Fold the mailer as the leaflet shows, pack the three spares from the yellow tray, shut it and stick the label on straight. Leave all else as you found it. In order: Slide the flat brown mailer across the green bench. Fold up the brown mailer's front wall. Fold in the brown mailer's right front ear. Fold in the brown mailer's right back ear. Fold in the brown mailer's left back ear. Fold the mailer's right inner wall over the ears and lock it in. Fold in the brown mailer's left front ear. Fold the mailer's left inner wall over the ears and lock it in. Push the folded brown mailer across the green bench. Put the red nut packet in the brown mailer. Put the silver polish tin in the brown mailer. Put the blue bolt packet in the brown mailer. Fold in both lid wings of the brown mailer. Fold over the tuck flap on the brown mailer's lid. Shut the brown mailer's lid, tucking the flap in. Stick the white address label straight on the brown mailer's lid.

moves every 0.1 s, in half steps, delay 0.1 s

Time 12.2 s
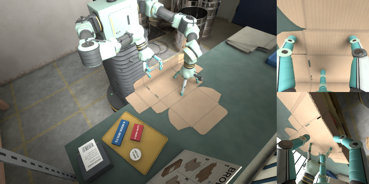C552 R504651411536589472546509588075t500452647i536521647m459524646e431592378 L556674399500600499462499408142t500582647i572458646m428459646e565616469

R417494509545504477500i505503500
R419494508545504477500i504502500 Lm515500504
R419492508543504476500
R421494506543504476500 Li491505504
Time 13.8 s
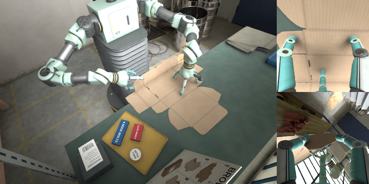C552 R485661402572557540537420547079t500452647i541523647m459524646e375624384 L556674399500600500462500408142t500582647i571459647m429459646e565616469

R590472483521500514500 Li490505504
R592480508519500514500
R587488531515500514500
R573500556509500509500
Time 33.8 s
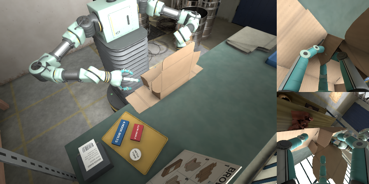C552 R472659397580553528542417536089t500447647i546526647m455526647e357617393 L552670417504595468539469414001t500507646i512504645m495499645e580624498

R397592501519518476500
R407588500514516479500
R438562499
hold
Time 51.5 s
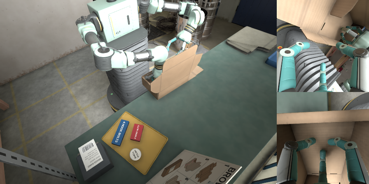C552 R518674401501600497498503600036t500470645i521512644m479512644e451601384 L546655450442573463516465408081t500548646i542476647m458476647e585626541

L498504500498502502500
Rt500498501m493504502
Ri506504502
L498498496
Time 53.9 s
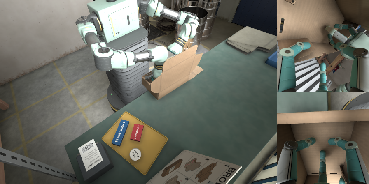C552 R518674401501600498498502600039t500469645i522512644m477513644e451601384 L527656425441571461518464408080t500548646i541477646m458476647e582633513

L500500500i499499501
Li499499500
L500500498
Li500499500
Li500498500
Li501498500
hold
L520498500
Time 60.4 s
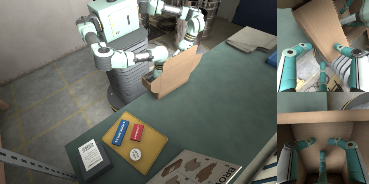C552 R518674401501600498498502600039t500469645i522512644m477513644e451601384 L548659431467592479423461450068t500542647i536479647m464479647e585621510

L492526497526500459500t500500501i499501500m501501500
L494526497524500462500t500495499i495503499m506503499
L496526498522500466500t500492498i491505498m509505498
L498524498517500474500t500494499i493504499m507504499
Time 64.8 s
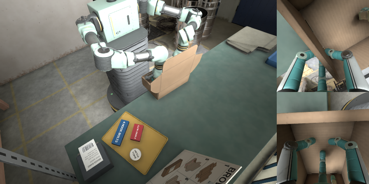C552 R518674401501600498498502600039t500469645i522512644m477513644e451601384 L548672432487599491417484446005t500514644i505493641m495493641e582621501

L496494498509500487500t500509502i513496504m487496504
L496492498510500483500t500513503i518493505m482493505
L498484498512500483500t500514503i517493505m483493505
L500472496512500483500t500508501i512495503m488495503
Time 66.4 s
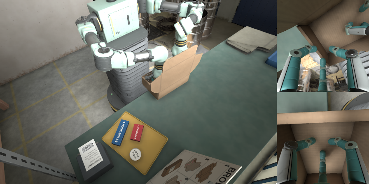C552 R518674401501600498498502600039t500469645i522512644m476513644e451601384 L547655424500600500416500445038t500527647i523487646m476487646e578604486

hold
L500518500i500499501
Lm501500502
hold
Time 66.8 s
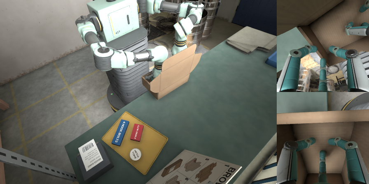C552 R518674401501600498498502600039t500469645i522512644m476512644e451601384 L547655424501600500416501445038t500527647i523487646m476486645e578605486

Lt500499500m500499502
R496510500504496500500 L504500502500494502500t500496500i497502501m503501501
R499494494504494500500 L510474503498486504500t500496500m503502501
R507484491500502496500t500498502i507504503m495504503 L521462506495474506500
R521480492493518489500t500494502i509505502m493505502 L533456508491464507500t500497499i496502499m504502499
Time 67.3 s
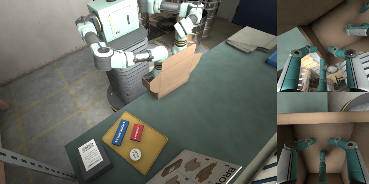C552 R518673400501600499496501600041t500469645i523514645m475514645e450600384 L548654424500600500419500442033t500524646i521488647m478487647e579604487

R530480497488532485500t500493501i509504501m493505501 L539462512491458509500t500499500i499500500m502501500
R538482502484540482500t500494500i506503500m494504500 L543470513491454509500
R540488504484542480500i504502500m496502500 L545474513491452511500
R542490502484544480500 L545478511491452511500
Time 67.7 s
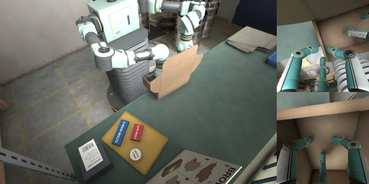C552 R523671399508599492513507599060t500462647i532519646m467519647e452600385 L555648425496600495435493425029t500523646i519489647m480489647e582604494

R542492500484544480500 L545478511491452509500
R542492500484542480500 L543478511491452509500
R539492494486534484500 L545476511491452509500
R534494485491522489500 L545478511491452509500
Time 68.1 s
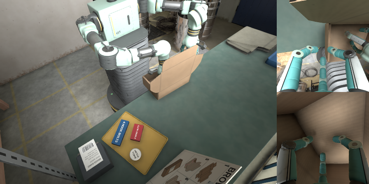C552 R531670399515597480538513592062t500461647i534519646m466519647e457601388 L562645427492599488458485410029t500523646i520489647m480489647e584605500

R531496473494510495500 L544478507493452509500e507518527
R533498469498500498500 L544480505493452509500
R536498466498496498500 L542480498493452509500
R536496466500494498500 L545480495491452509500
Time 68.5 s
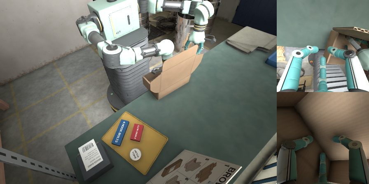C552 R537669395517596476544515589062t500461647i534519646m466519647e460601390 L570642427491598481485480403029t500523646i520489647m480489647e585607505

R527496475500494500500 L543482488491452509500
R516498484 L544482483491452509500
R505498494 L543484472491452509500
L544486464491452509500
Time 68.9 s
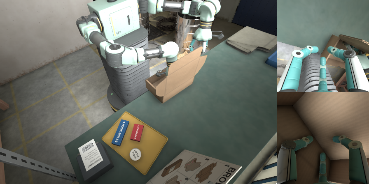C552 R541669391517596477541514590062t500461647i534519646m466519647e463602391 L578639425492596474513475404029t500523646i520489647m480489647e586608506

L545486458491452509500
L545488456491454509500
L534490465493464507500
L518494480496478504500
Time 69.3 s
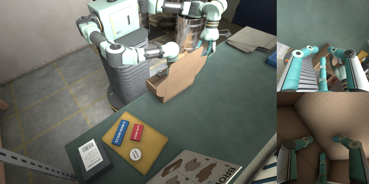C552 R541669391517596477541515590062t500461647i534519646m466519647e463602391 L586637418494594467540472413029t500523646i520489647m480489647e584609502

hold
L498496498
hold
hold
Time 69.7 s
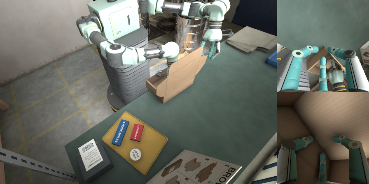C552 R541669391517596477541515590062t500461647i534519646m466519647e463602391 L587637416496594466546471416029t500523646i520489647m480489647e584609501

hold
hold
R494498499 L496494502
hold
R494498497
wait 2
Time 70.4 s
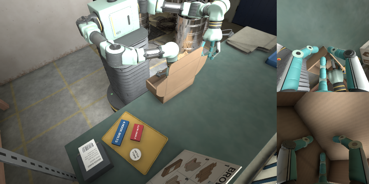C552 R541669391517596477541515590062t500461647i534519646m466519647e462602391 L587637416496594466545471416029t500523646i520489647m480489647e584609501

hold
hold
B501500500
B502500500
B504500500
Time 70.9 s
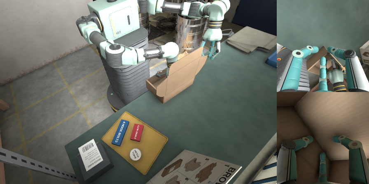C552 R541669390517596477541515590062t500461647i534519646m466519647e462602391 L587637416496594465545471416029t500523646i520489647m480489647e584609501

L496498500 B506499500
B507499501
B508499501
R496496502 B509500500
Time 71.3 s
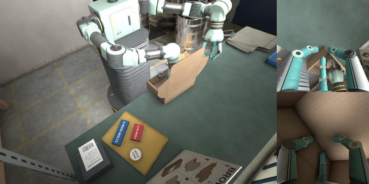C552 R543670388517596477541514590062t500461647i534519646m466519647e464602388 L589637414496594466546471416029t500523646i520489647m480489647e586609498

B510499500
B510499501
B510499501
B510499500
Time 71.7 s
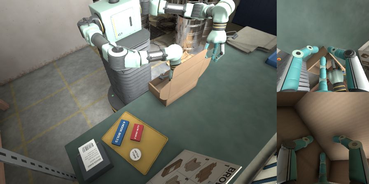C552 R545669384517596477541515590062t500461647i534519646m466519647e466602385 L591637410496594466546471416029t500523646i520489647m480489647e588609495

B510499500
B510500501
B508500501
B507499500
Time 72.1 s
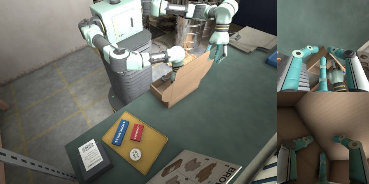C552 R548669381517596477541514590062t500461647i534519646m466519647e469602381 L594637407496594466546471416029t500523646i520489647m480489647e590609492

B506499500
B504500500
B502500500
hold
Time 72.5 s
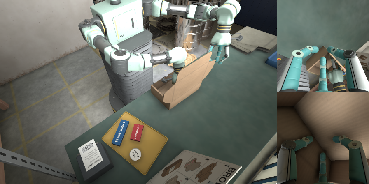C552 R548669379517596477541514590062t500461647i534519646m466519647e469602380 L594637405496594466546471416029t500523646i520489647m480489647e591609490

B501500500
B503500500
B505500500
B506499501
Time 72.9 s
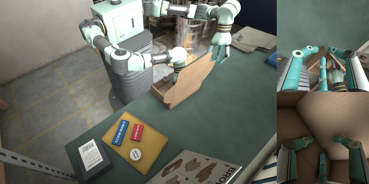C552 R549669379517596477541515590062t500461647i534519646m466519647e470602379 L595637405496594465546471416029t500523646i520489647m480489647e592609489

B507499501
B508499500
B509500500
B510499501
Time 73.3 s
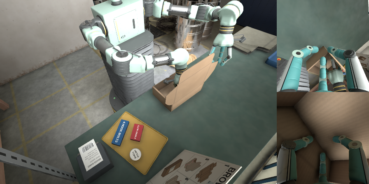C552 R551669376517596477541515590062t500461647i534519646m466519647e472602376 L597637402496594466546471416029t500523646i520489647m480489647e593609487

B510499501
R498498500 B510499500
B510499500
B510499501
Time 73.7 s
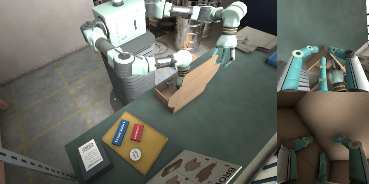C552 R553669372517596477540515590062t500461647i534519646m466519647e474602372 L599637398496594465546471416029t500523646i520489647m480489647e596609483

B510500501
B509500500
B507499500
B505499500
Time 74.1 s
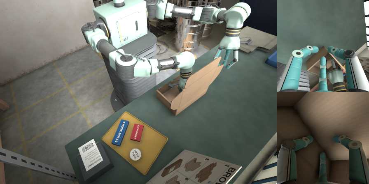C552 R556670369517596477540515590062t500461647i534519646m466519647e477602369 L602637395496594466546471416029t500523646i520489647m480489647e598609480

B504500500
hold
B501500500
B502500501
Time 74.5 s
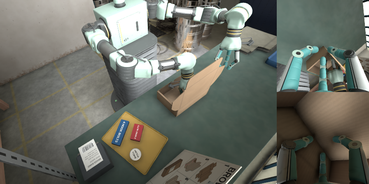C552 R556669368517596477540515590062t500461647i534519646m466519647e477602368 L602637395496594465546471416029t500523646i520489647m480489647e598609479

B504500501
hold
hold
hold
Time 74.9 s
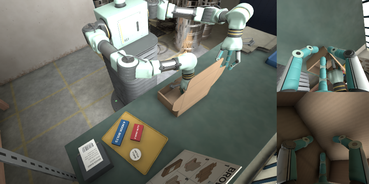C552 R557670367517596477540514590062t500461647i534519646m466519647e478602367 L603637394496594466546471416029t500523646i520489647m480489647e599609479

hold
hold
hold
hold
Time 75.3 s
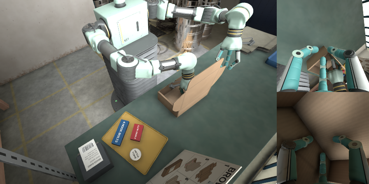C552 R557669368517596477540515590062t500461647i534519646m466519647e478602367 L603637394496594465546471416029t500523646i520489647m480489647e599609479

hold
hold
hold
R484488518
R472474535t500496500i504502500m496502500
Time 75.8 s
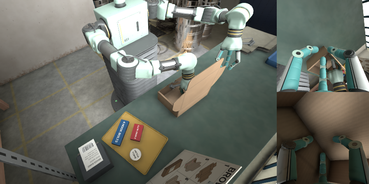C552 R557669368517596477540515590062t500461647i534519646m466519647e478602367 L603637394496594465546471416029t500523646i520489647m480489647e599609479

R458442554t500495500i505503500m495503500
R448414559
R435400529504498502500
R423406488507496507500
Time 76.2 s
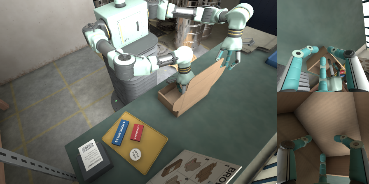C552 R551660376518596477540515590071t500457647i538522646m462522647e473593365 L603637394496594465546471416029t500523646i520489647m480489647e599609479

R409428444509494509500
R398450419511492509500
R391472408511492509500
R387486406511492509500
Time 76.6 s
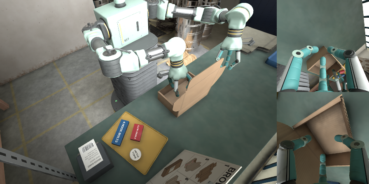C552 R536649368514597482536512592072t500456647i538522646m462522647e457587358 L603637394496594465546471416029t500523646i520489647m480489647e599609479

R385498405509494509500
R385504405509494509500
R385512405509494509500
R387516406509494507500
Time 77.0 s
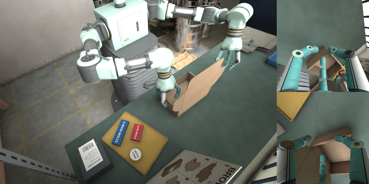C552 R518649352510599488532508594072t500456647i538522646m462522647e439587353 L603637394496594465546471416029t500523646i520489647m480489647e599609479

R387520406507494507500
R387522406507494507500
R387524408509494509500
R389526408509494509500
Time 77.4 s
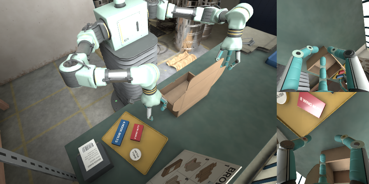C552 R499653336506600493528505596072t500456647i538522646m462522647e424589351 L603637394496594465546471416029t500523646i520489647m480489647e599609479

R393534410509492511500
R400540417509492509500
R430532442
hold
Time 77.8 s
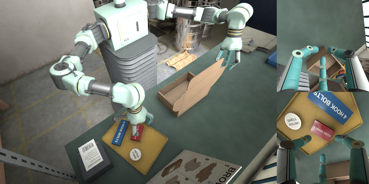C552 R482659322501600499524500597072t500456647i538522646m462522647e416592351 L603637394496594466546471416029t500523646i520489647m480489647e599609479

R487504493
R496498502500500502500
hold
R500498502
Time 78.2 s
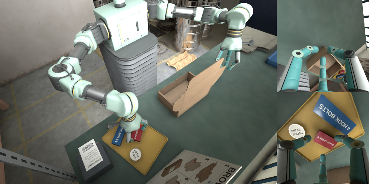C552 R479660319500600500524500597072t500456647i538522646m462522647e416593351 L603637394496594466546471416029t500523646i520489647m480489647e599609479

hold
hold
R506522505
R509546507500502500500
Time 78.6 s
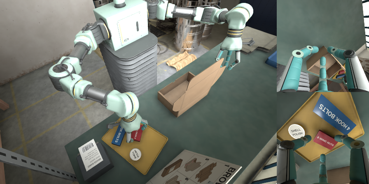C552 R479661319500600500524500597072t500456647i538522646m462522647e416593351 L603637394496594466546471416029t500523646i520489647m480489647e599609479

R509556507
R506548505
R502538502
R500532502
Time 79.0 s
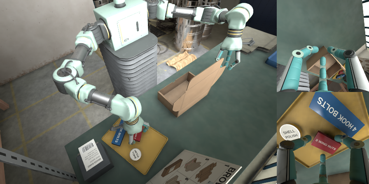C552 R481670320500600500525500597072t500456647i538522646m462522647e418598351 L603637394496594466546471416029t500523646i520489647m480489647e599609479

R500522502
hold
hold
Rt500504500i497498500m503498500
